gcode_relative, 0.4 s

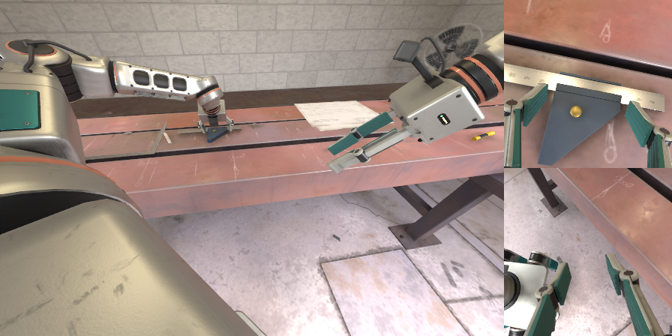R 525 68 1044, -18 58 -80, 95 30 0, 52. L 654 591 875, 41 41 -81, 70 -71 0, 108. Camera 187 49 1265, 60 44 -67, 59 -81 0

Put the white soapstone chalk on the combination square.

T2 G91 G1 X-34.1 Y10.6 Z46.6 A-0.3 B0.3 C6.5 S78.3
